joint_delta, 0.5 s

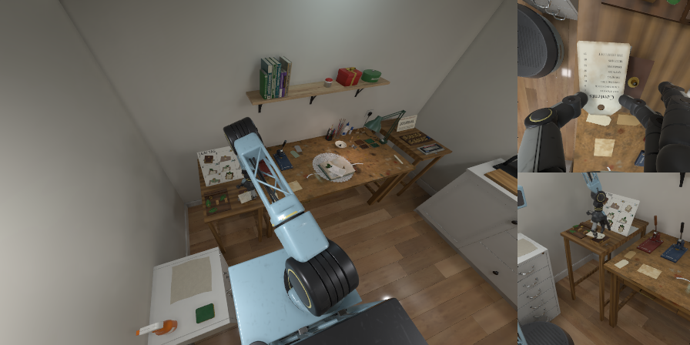R joints -10 73 -13 88 32 22 -31, 745 12 952, 0 -1 -100, 99 13 0, 54, tips 0 -40 176, 30 100 174, 0 37 178, -30 100 174. Torso joints 895. Base. Camera 14 180 2044, 63 -20 -75, -30 -95 0

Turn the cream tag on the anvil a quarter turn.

R531494558500359479288485t500506499i500500500m500491498r500500500 B500500500
